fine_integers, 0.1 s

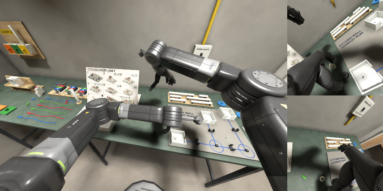R 550 1 256, -7 11 -99, 77 -63 -13, 96, tips 15 -31 112, 21 124 112, 4 125 113, -13 125 109, -29 120 89. L 420 -65 102, 0 0 -100, -100 0 0, 72, tips 15 -4 124, 23 -90 126, 6 -90 125, -10 -40 66, -21 -39 60. Base. Head 10 39. Camera 88 14 575, 75 13 -65, 17 -99 0
54960,88,25583,-27173,-12853,283,9600,1520,-3104,11183,2143,12364,11172,395,12497,11290,-1271,12531,10950,-2924,12022,8902,41955,-6459,10196,22165,-22251,65,7170,1481,-376,12427,2349,-9043,12550,609,-9049,12518,-978,-4003,6639,-2068,-3878,5960,0,0,0,1686,6801

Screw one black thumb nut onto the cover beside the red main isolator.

54916,67,25625,-27182,-12855,283,9600,1455,-3169,11134,2138,12366,11168,400,12499,11284,-1266,12546,10941,-2913,12071,8937,41858,-6436,9860,22169,-22254,68,7012,1487,-560,12426,2351,-8895,12551,610,-8890,12517,-985,-4008,6678,-2034,-3879,5957,-5,0,-2,1671,6798
